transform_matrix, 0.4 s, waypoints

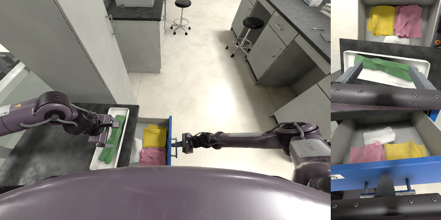R 349 -52 744, 4 81 -59, 100 -5 0, 0. L 339 246 975, 20 -11 -97, -98 5 -20, 104. Base. Head 0 58. Camera 123 0 1527, 53 0 -85, 0 -100 0
right matrix: 0.034 0.999 0.039 0.349 0.588 -0.051 0.807 -0.052 0.808 -0.005 -0.589 0.744; gripper: 0.000
left matrix: -0.067 -0.978 0.198 0.339 -0.992 0.045 -0.115 0.246 0.103 -0.205 -0.973 0.975; gripper: 0.104
base: 0.000 0.000 0.000
head: 0.000 1.011

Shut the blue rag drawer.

right matrix: 0.034 0.999 0.038 0.351 0.593 -0.051 0.803 -0.015 0.804 -0.005 -0.594 0.744
left matrix: -0.068 -0.978 0.198 0.340 -0.992 0.045 -0.115 0.246 0.104 -0.204 -0.973 0.976
base: 0.000 0.000 -0.001
